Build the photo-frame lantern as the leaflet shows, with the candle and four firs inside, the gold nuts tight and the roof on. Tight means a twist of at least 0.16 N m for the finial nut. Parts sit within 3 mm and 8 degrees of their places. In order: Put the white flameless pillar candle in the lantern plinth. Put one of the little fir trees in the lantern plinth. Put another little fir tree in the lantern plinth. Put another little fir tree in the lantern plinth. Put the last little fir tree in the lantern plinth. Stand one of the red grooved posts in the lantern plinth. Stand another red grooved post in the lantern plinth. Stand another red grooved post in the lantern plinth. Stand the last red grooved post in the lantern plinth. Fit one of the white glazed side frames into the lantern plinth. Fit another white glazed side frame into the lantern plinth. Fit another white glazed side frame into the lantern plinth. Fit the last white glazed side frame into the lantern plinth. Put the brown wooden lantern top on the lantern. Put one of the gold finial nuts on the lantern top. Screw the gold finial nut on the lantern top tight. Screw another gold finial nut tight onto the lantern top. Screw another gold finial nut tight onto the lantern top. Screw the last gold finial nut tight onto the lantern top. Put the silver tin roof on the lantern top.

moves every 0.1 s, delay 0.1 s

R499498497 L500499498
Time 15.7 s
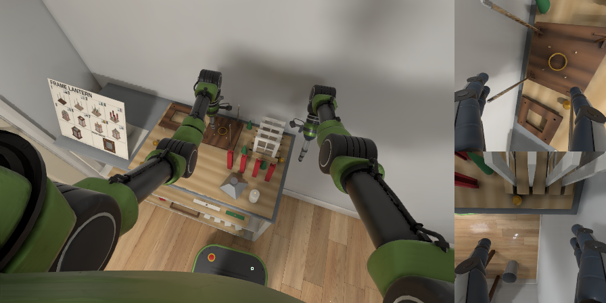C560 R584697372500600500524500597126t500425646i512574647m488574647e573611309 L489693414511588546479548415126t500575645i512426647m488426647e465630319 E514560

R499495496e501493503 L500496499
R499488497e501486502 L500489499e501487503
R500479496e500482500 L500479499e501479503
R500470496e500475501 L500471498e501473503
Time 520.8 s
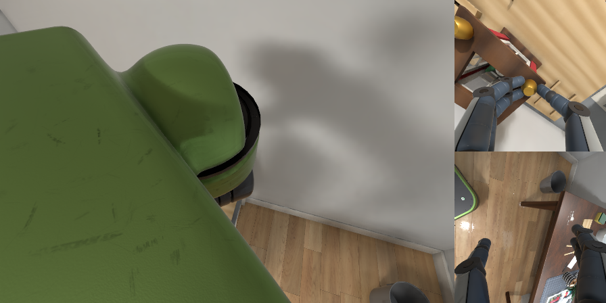C554 R603721187542591502590458503126t500425646i512574647m488574647e509654184 L424696422505600501402505481018t500518645i512483646m488483646e469633345 E568555

L498499502501582501500
L500499501502579501500t500495498i500507498m500505498
L499498501502546501500t500498499i500503499m500502499
L498498500502499501500t500501500i500499500m500499500
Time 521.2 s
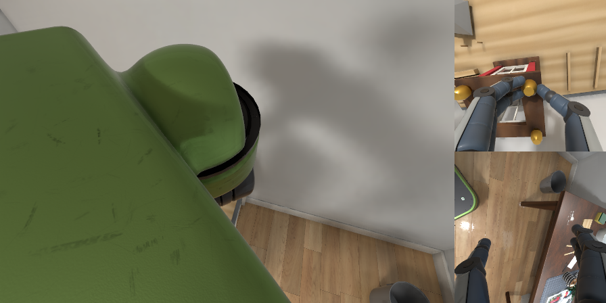C554 R603721188542591502590458503126t500425646i512574647m488574647e509654184 L424696422504600496422505562017t500518645i512484647m488484646e471641336 E568555

L497498499501457501500t500502500i500498500m500498500
L498498498501432501500t500501500i500500499m500501500
L498498497501422501500t500502500i500499500m500500499
L499498496500419502500t500502501i500499500m500501500
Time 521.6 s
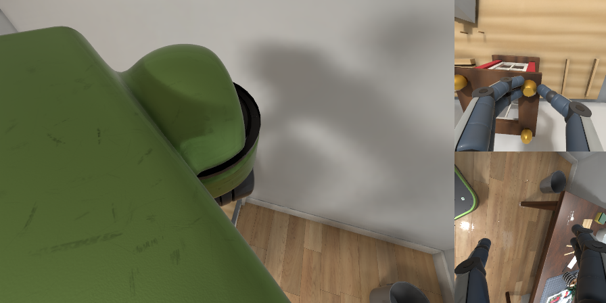C554 R603721188542591502590457503126t500425646i512574647m488574647e509654184 L424696422505600499404505529021t500520644i512482646m488481647e471640337 E568555

L500498497500418501500t500497501m500500499
L501500498499418501500t500497501m500500501
L502500498499433501500t500496500m500500501
L501499497498457501500t500499500i500501500m500501500
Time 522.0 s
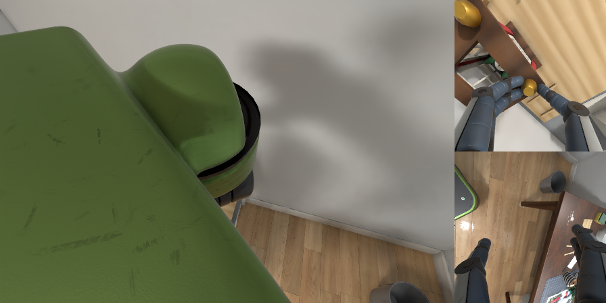C554 R603721188542591502590457503126t500425646i512574647m488574647e509654184 L424696422504600504417505445021t500519646i512481647m488481647e469631348 E568555

L500498496499495501500t500496498i500504499m500503499
L499496496499532500500t500493497i500506498m500506498
L498496497500559500500
L497496499500574500500t500495499m500504499
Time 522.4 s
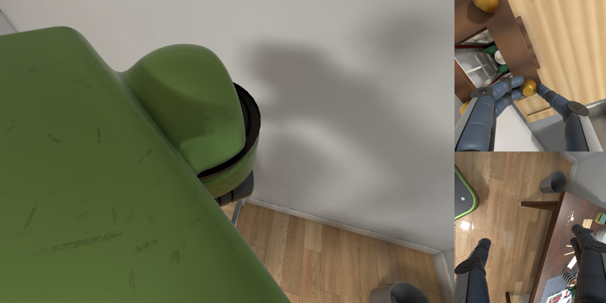C554 R603721187543590502590457503126t500425646i512574647m488574647e510654184 L424696421503600503420504440018t500517645i512482646m488482646e467627351 E568555

L497497501500580501500
L498497502500582501500t500494498i500506498m500505498
L499498502501582501500t500493497m500506498
L501499501501580501500i500507498
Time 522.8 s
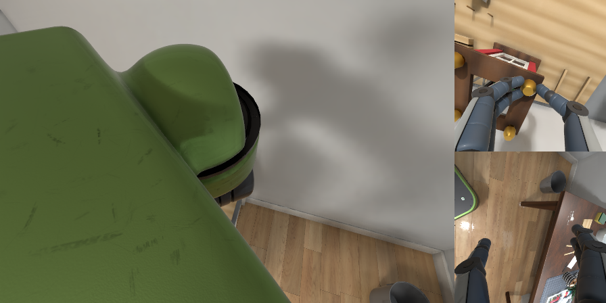C554 R603721187542591502590457503126t500425646i512574647m488574647e510654184 L424696422505600498402505520017t500517645i512482646m488482646e471637340 E568555

L500498501502554501500t500496499i500503499m500503499
L499498500502509501500t500500501i500499500m500499500
L498497499502465501500t500502500i500498500m500498500
L498498498501436501500t500503500i500497500m500497500
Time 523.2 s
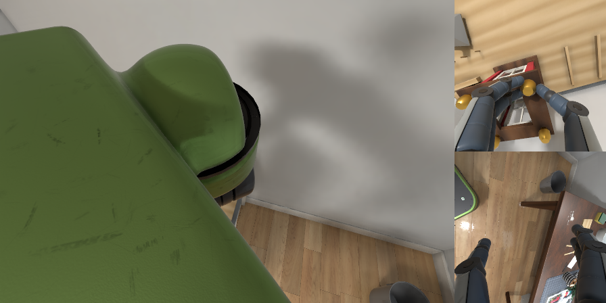C554 R603721188543591502590457503126t500425646i512574647m488574647e510654184 L424696423503600497423504564019t500518645i512481646m488481647e471642334 E568555

L498498497501424501500t500501500i500499500m500499500
L499498496500419501500t500502500i500498500m500498500
L500498496500418501500t500496500i500504500m500505500
L501499497499418501500t500495500
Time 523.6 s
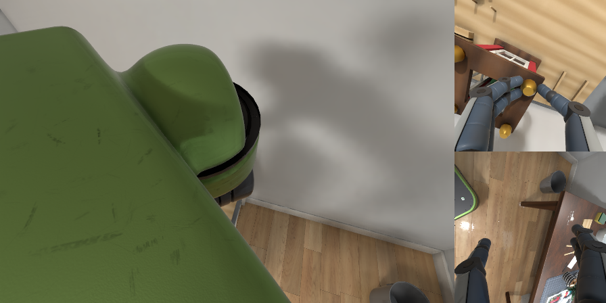C554 R603721188542591502590457503126t500425646i512574647m488574647e509654184 L424696422505600501401505490023t500520645i512480646m488480647e471637341 E568555

L502500498499429501500
L502499498498453501500t500499500i500501500m500501500
Lt500496498i500502499m500502499
Lt500492496i500505498m500504498
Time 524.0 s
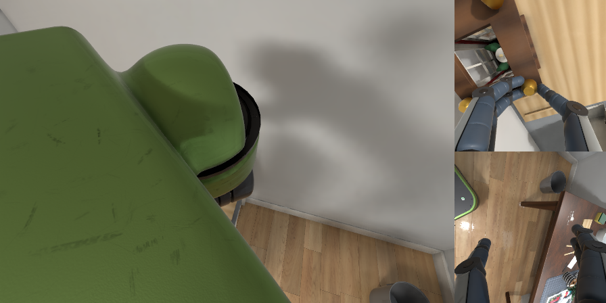C554 R603721187543590502590457503126t500425646i512574647m488574647e510654184 L425696422502600503431504428019t500518646i512482647m488483647e467626352 E568555

L501499498t500493497i500504498m500504498
Lt500493498i500504499m500505499
Lt500493498i500505499m500505499
Lt500492498m500506499
L501498498500503500500t500491497i500506498m500506498
L499498498500522500500
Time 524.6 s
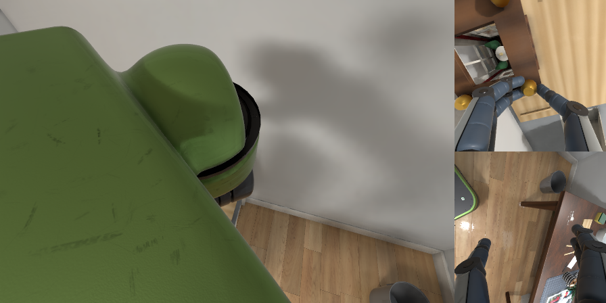C554 R603721187543590502590457503126t500425646i512574647m488574647e510654184 L425696421502600502434503425017t500517645i512483646m488483647e466624354 E568555

L498497497501545499500
L497496498500566499500m500506498
L497496499500576500500t500493497i500505498m500505498
L498497501500581501500t500492497i500506498m500506498
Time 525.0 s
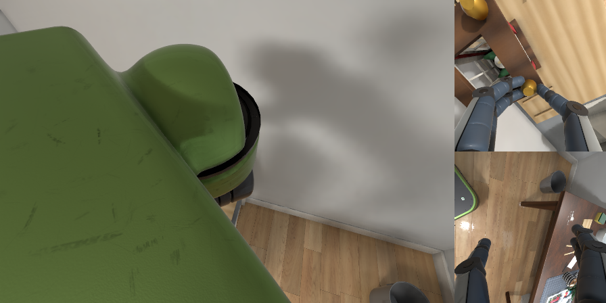C554 R603721187543591502590457503126t500425646i512574647m488574647e510654184 L424696421504600502412505453017t500517645i512483646m488483647e469630348 E568555

L498497501501582501500t500491497
L500497501502581501500m500507498
L501498501502577501500t500493497i500505498m500506498
L500498500502541502500t500497499i500502499m500502499
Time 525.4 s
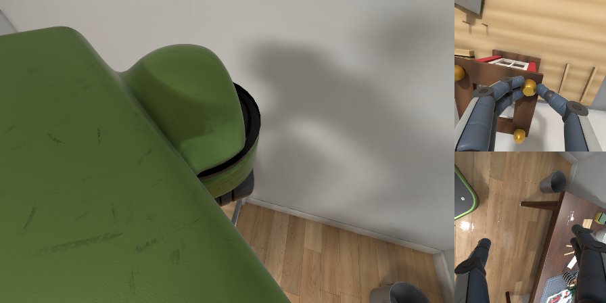C554 R603721187542591502590457503126t500425646i512574647m488574647e510654184 L424696422505600497407506537017t500517645i512483646m488483647e471640337 E568555

L498497500502495501500t500501500i500499500m500499500
L498497498501454501500t500502500i500498500m500498500
L498497497501431500500t500501500i500499500m500500499
L498498496500422501500t500501500i500499500m500499500
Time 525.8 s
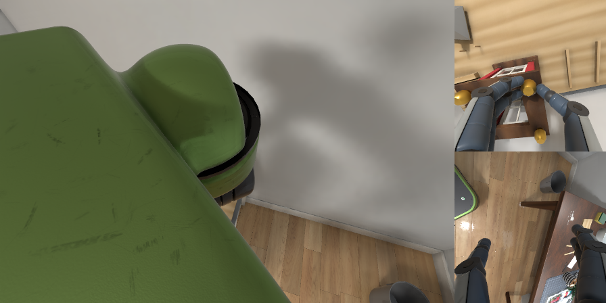C554 R603721188542591502590457503126t500425646i512574647m488574647e510654185 L424696423504600498416505554020t500519645i512481646m488481647e471641335 E568555

L499498496500419501500i500501500m500502500
L500499497499418501500i500504500m500501500
L501500498499418501500m500501500
L501500498499435502500i500504500
